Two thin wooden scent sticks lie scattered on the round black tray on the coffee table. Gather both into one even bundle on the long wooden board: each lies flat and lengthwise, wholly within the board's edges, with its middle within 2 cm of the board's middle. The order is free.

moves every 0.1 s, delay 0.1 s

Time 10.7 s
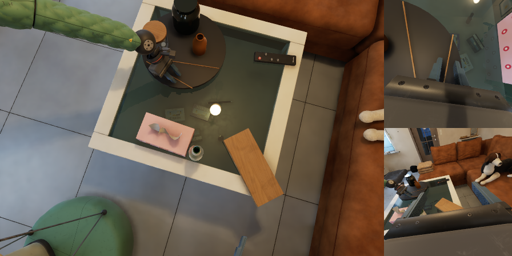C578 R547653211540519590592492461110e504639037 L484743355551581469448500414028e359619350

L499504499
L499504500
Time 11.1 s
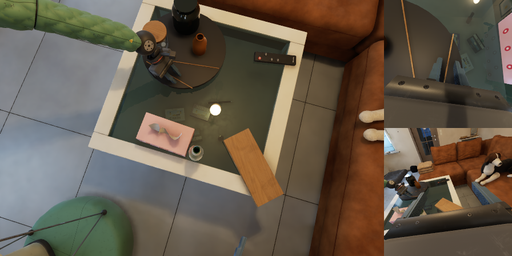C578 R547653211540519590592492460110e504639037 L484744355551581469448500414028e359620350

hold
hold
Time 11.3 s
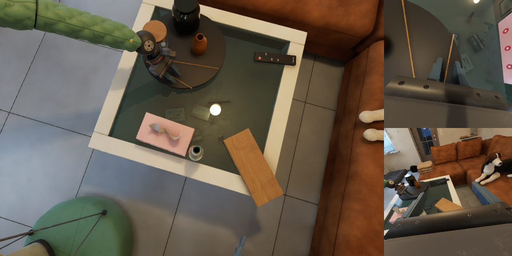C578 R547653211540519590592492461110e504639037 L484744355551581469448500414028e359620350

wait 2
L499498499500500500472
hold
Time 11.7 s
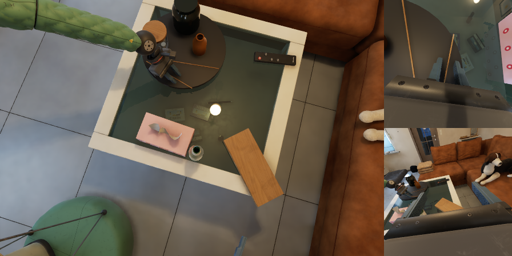C578 R547653211540519590592492461110e504639037 L484744355551581469448500414028e359620350

hold
L500498500
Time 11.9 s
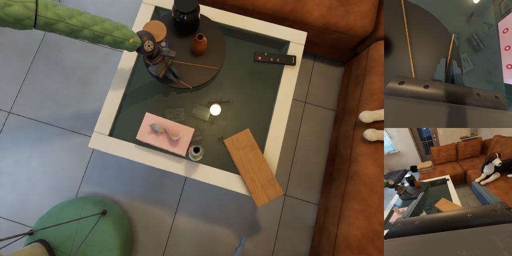C578 R547653211540519590592492461110e504639037 L484744355551581469448500414003e359620350

hold
hold
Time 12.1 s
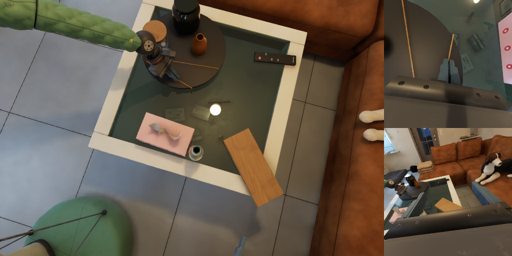C578 R547653211540519590592492461110e504639037 L484744355551581469448500414002e359620350

hold
hold
L500498499
hold
hold
L500498499
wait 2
L501487497
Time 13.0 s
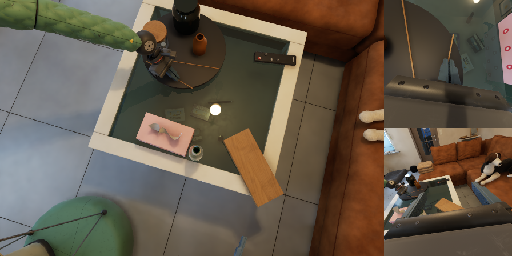C578 R547653211540519590592492461110e504639037 L484744355551581469448500414002e360620350

L504477493500501500500
L514472481500503500500
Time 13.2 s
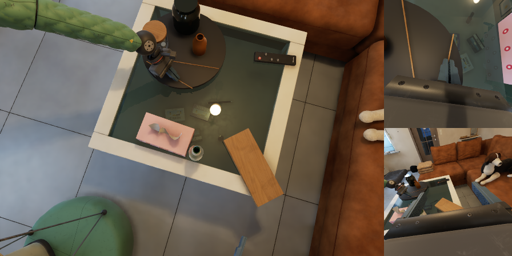C578 R547653211540519590592492461110e504639037 L484743355551581469448500414002e359619350

L525476468500506500500
L532484458500507501500e537494493
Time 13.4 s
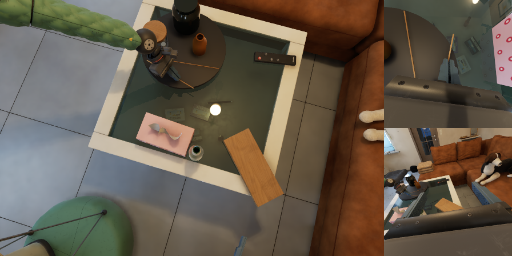C578 R547653211540519590592492461110e504639037 L487737352550581469447500415002e360616350

R500499499 L534491456500507501500e543496490
L534496456500507500500
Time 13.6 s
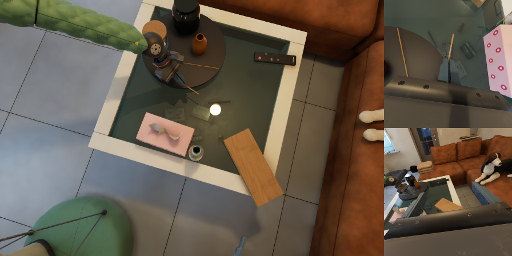C578 R547654211540519590592492461110e505639037 L495734342547581465442500419002e370613348

L534496456500507499500
L532500456501507500500
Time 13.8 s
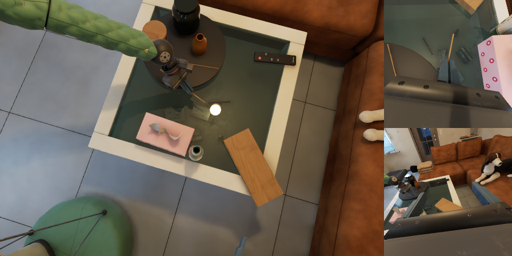C578 R547653211540519590592492461110e504639037 L502733333546581463438500422002e377613346

R499498500 L534498456501507500500e543507484
L535499455500507500500e544510482
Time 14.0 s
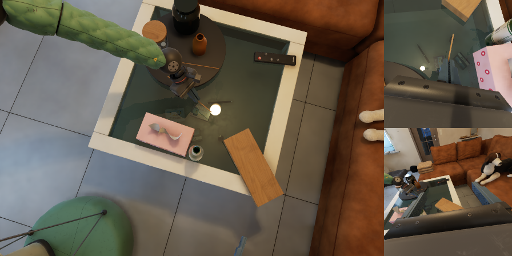C578 R547653211540519590592492461110e504639037 L507734326544581462435500424002e381613345

L533500457500507500500e542512481
L533499457500507500500e543512479
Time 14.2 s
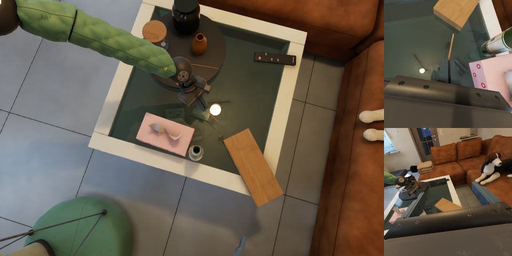C578 R547653211540519590592492460110e505639037 L517734315542581459430500429002e393614340

L533499457500507499500e543510477
L533499457500507499500e541514476
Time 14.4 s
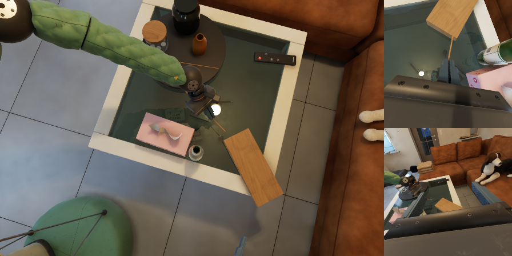C578 R547653211540519590592492460110e504639037 L522734308540581457427500432002e397614338

L533499457500507500500e541516474
L533499456500507500500e541517472
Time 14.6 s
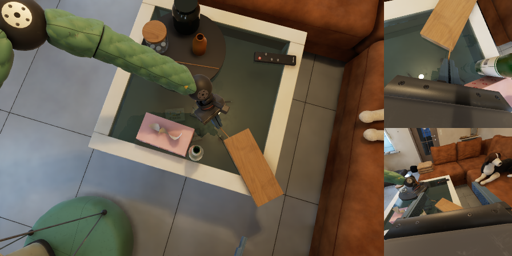C578 R547653211540519590592492460110e504639037 L529734299538581455424500435002e405615334

L533499458500506500500e540516470
L532499457500506499500e539518469
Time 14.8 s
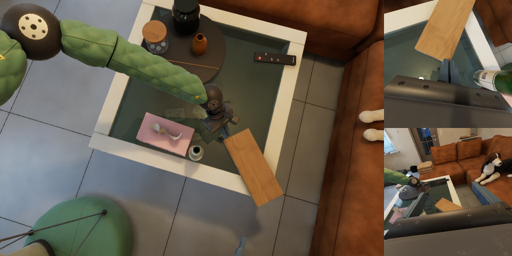C578 R547653211540519590592492460110e504639037 L537734290535581453420500439002e413617329

L532500457500507499500e539518466
L533500457500507500500e538520463
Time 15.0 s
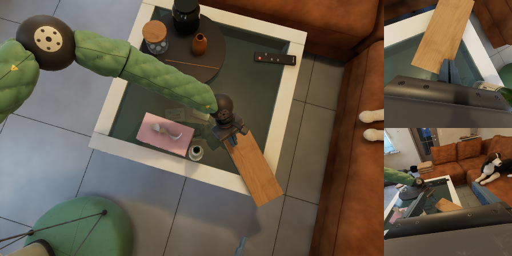C578 R547653211540519590592492460110e504639037 L545735278533581451417500444002e424620320

L533500458500507500500e537523461
L532503458500507500500e538525457
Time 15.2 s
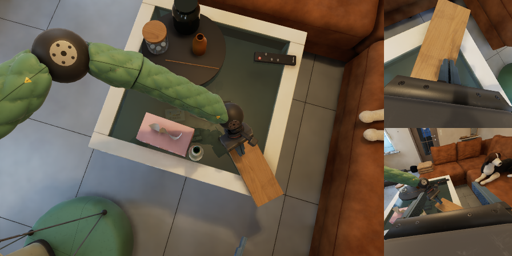C578 R547653211540519590592492460110e505639037 L553735270530581449414499449002e431623313

L531507459500506499500
L527512465500504499500
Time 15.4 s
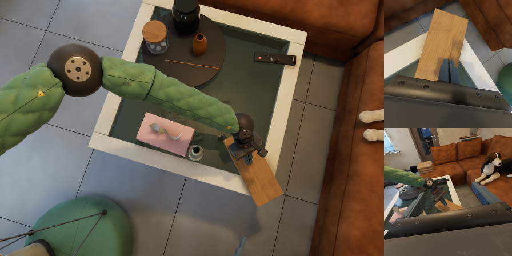C578 R547653211540519590592492460110e505639037 L558736263527581448412499452002e435625309

L520517474500502500500
L511517486
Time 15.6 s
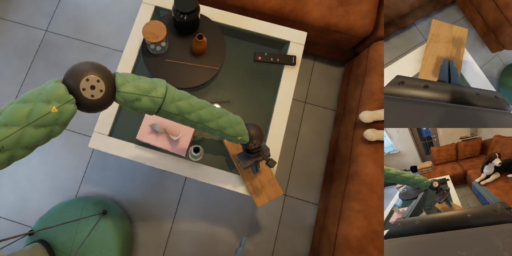C578 R547653211540519590592492461110e505639037 L565740254526581447410499456002e442632298

L503516494
L500511500500500499500
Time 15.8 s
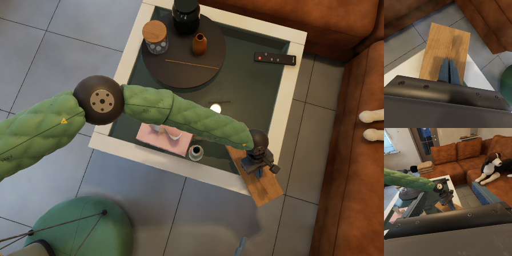C578 R547653211540519590592492461110e505639037 L567743251525581447410499456002e444634296

L499506499
hold
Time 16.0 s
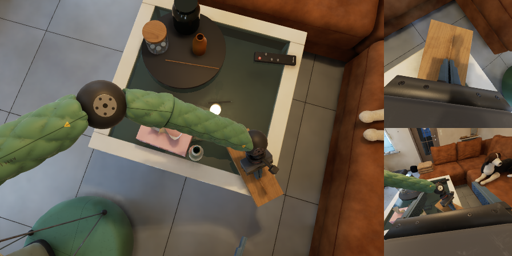C578 R547653211540519590592492461110e505639037 L567746251525581447410499456002e444637295

hold
hold
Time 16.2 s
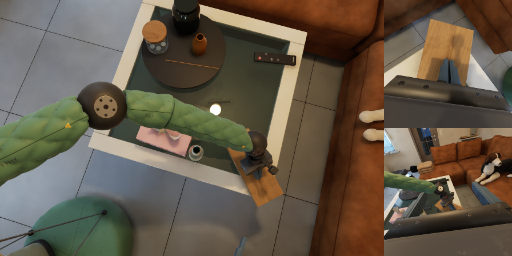C578 R547653211540519590591492460110e505639037 L567746251526581447410500456002e444637294

hold
L499499500500500500513
hold
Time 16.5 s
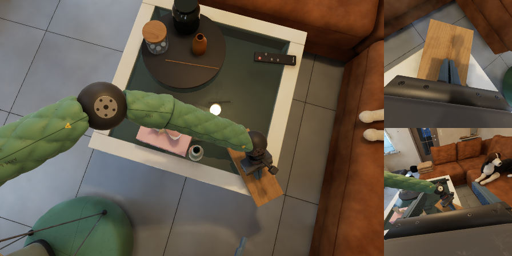C578 R547653211540519590591492460110e505639037 L567746251526581447410500456002e444637294

hold
hold
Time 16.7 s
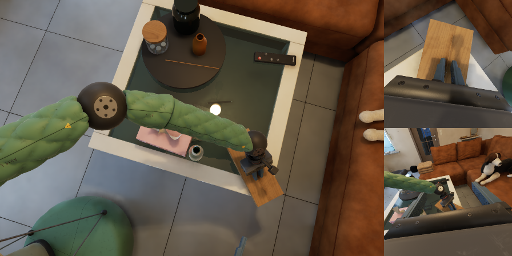C578 R547653211540519590592492461110e505639037 L567746251525581447410500456015e444637294

L498493501
L497483504
L492474514501497500500
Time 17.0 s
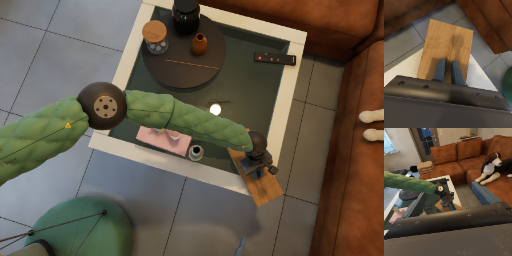C578 R547653211540519590592492461110e505639037 L567745251525581447410499456015e443635296

L484472529500493500500e486477524
L477477544500490499503
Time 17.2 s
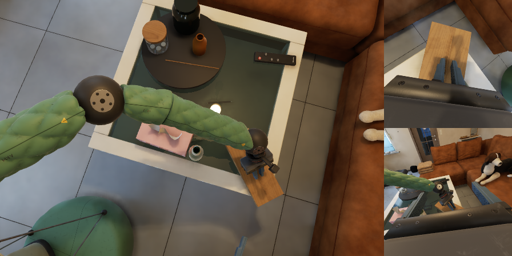C578 R547653211540519590592492461110e505639037 L565740255527581448411500454015e440628302

L474485548500489499500
L473492549500488500504
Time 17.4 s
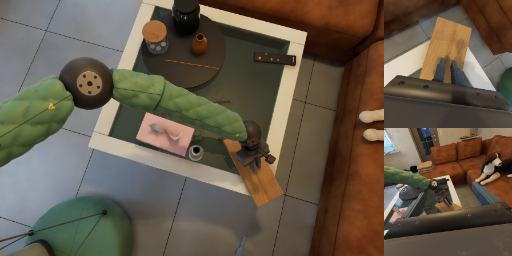C578 R547653211540519590592492461110e505639037 L560735265532581450415501447016e433623311

L474494550499488500500
L472496552499488500500e474495525
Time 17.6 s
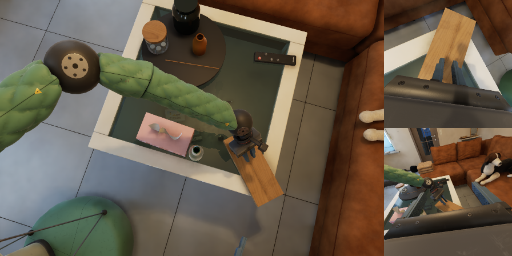C578 R547653211540519590592492460110e504639037 L555734275536581453420500440019e427621317

L472497551500489500500e473496523
L474495549500489500503e475496520
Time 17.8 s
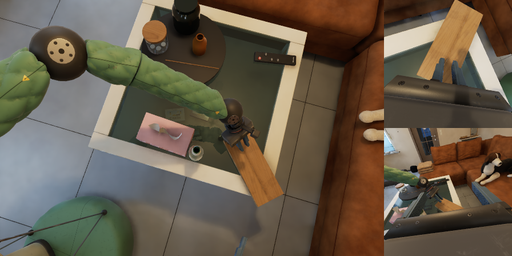C578 R547653211540519590592492461110e505639037 L550734283539581455425500434019e423619321

R499499499 L472498551500488500500
L473496551500488499500
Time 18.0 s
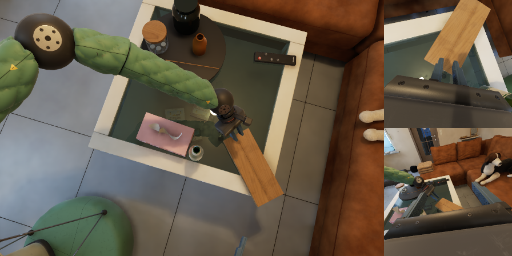C578 R547653211540519590592492461110e505639037 L545734293542581459430500429022e417617326

R499499500 L472497552500488500500
L472496551500488500503
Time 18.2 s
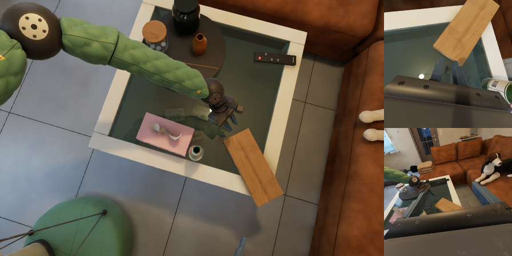C578 R547653211540519590592492461110e504639037 L538733307547580464438501421022e407614333

L473496550500489500500
L473497550500489500500e478500512
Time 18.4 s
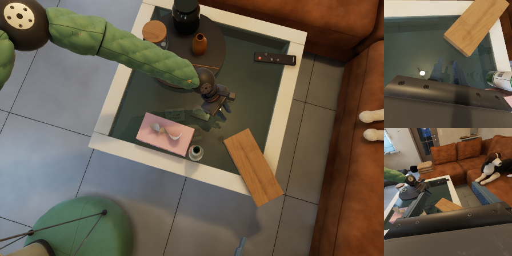C578 R547653211540519590592492461110e504639037 L532733317550580468445500416025e400612337

L473497551500488500500e477499511
L472496552500488500503e477501511
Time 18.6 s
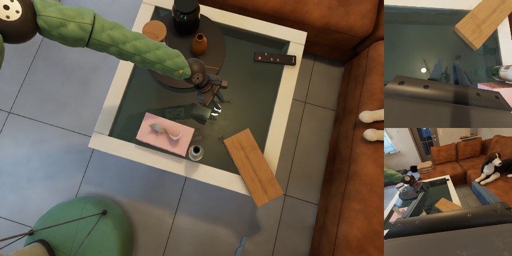C578 R547653211540519590592492461110e504639037 L527732328553580472452500412025e395611339

L472497551500489500500e477504510
L473497550500488499500e479504509
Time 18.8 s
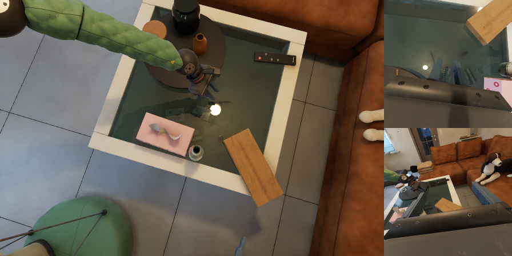C578 R547653211540519590592492461110e504639037 L522732336554580475458500409028e391610341

L473498550500488499500e482503507
L472500551500488500500e483505506
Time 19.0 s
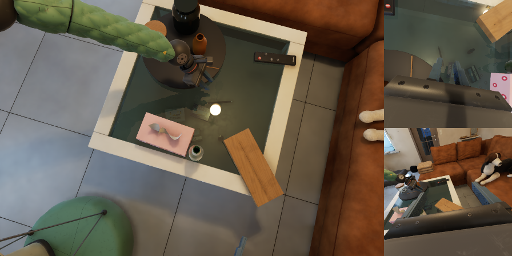C578 R547653211540519590592492461110e505639037 L517732346556580480466500406028e386610343

L473502550500489500500
L474512545500490500500
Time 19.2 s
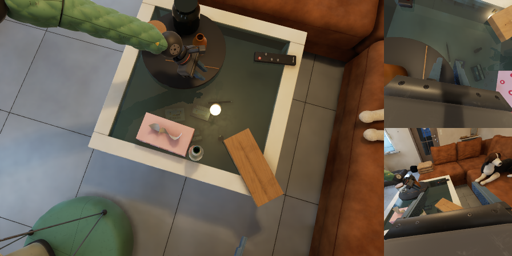C578 R547653211540519590592492460110e504638037 L512731357558580485474500403028e381608345

L480516536
L488519521500498500500
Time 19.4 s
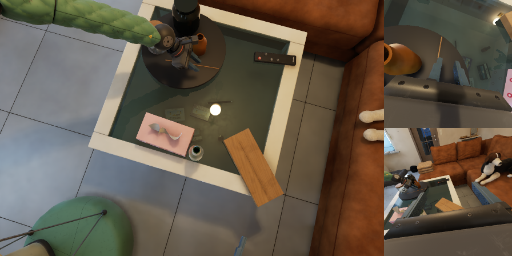C578 R547653211540519590592492461110e504639037 L505735369559580489483500402028e375614347

L494518509
R499498499 L499511501
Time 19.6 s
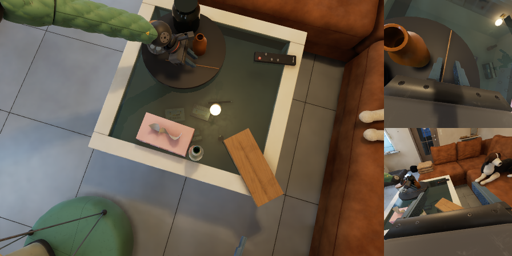C578 R547653211540519590592492460110e504639037 L503739372559580489483500401028e375616347

hold
L499499499
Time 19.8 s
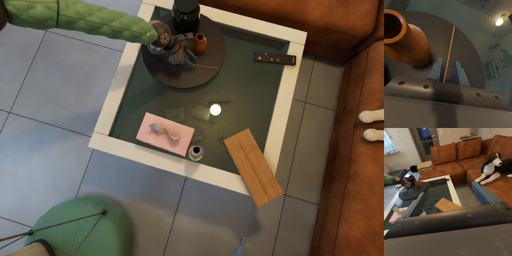C578 R547653211540519590592492461110e504639037 L503742373559580490483500401028e375619346

L499498499
hold
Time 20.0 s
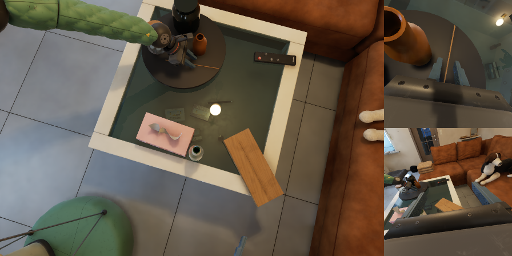C578 R547653211540519590592492461110e504638037 L502742373559580490483500401028e375619346

L500499500
L500500499
